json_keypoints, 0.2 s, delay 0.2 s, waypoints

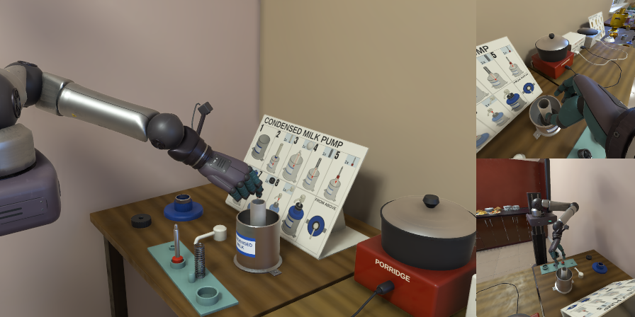R 578 -1 202, 57 23 -79, 37 -93 0, 28, tips 15 17 124, 15 76 126, 6 43 74, -10 40 66, -21 39 59. Base. Camera -54 -857 644, 55 77 -33, 81 -58 0
{"arm": {"points": [509.5, -27.9, 297.3, 569.1, 21.4, 202.5, 586.6, -23.0, 202.4], "thumb": [14.7, 17.3, 124.4], "index": [14.8, 76.3, 125.6], "middle": [6.0, 43.5, 73.8], "ring": [-10.0, 40.3, 66.1], "little": [-21.5, 39.5, 59.1]}, "base": [0.0, 0.0, 0.000]}

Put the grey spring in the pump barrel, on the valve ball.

{"arm": {"points": [400.4, 3.4, 266.5, 467.2, 34.4, 168.8, 472.5, -12.6, 169.0], "thumb": [14.8, 17.0, 124.5], "index": [14.8, 76.2, 125.6], "middle": [6.0, 43.6, 74.1], "ring": [-10.0, 40.2, 65.1], "little": [-20.8, 39.5, 59.1]}, "base": [-0.9, -0.2, 0.000]}
